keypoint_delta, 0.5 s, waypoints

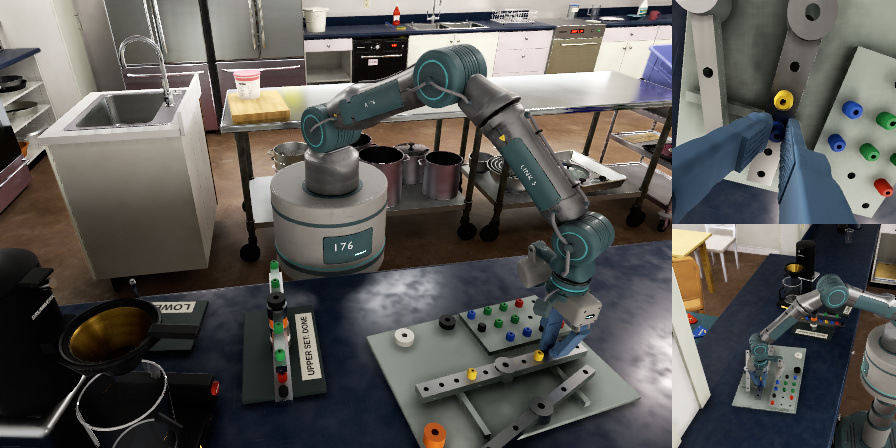R 411 665 633, 1 100 -1, -30 1 95, 13. Base. Camera 720, -1 52 86, 100 1 0

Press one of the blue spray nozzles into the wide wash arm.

R500509498495500515503499491 B500500500
